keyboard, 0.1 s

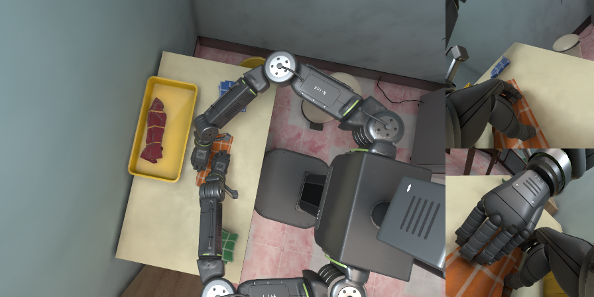R -71 978 34, 0 100 -1, -27 -1 -96, 56, tips 13 5 105, 18 73 105, 3 74 105, -11 74 102, -23 76 91. L 3 978 12, 1 100 0, -26 1 -97, 56, tips 13 -5 104, 18 -73 105, 3 -74 105, -11 -74 102, -23 -75 92. Base. Camera 995, 0 100 8, 100 0 0

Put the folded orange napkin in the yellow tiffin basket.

-
